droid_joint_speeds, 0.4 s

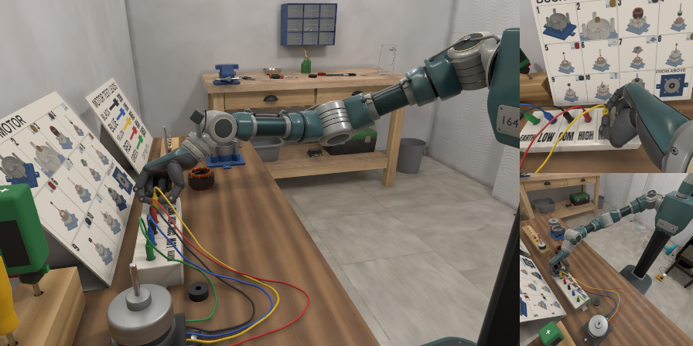R joints 53 34 -36 61 55 -45 45, 774 -231 880, 29 58 -76, 91 -42 3, 1, tips 18 36 106, 19 58 108, 7 46 62, -10 43 55, -22 42 50. Torso joints 646. Base. Camera 773 449 1222, -29 -88 -38, -95 32 -1

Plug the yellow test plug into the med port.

[-0.02, -0.02, 0.00, -0.05, 0.01, 0.05, -0.04, 1.00, 0.000, 0.000, 0.000, 0.000, 0.000, 0.000, 0.000, 0.000, 0.000, 0.000, 0.000, 0.000, 0.000, 0.000, 0.000, 0.000, 0.000, 0.000, 0.000]
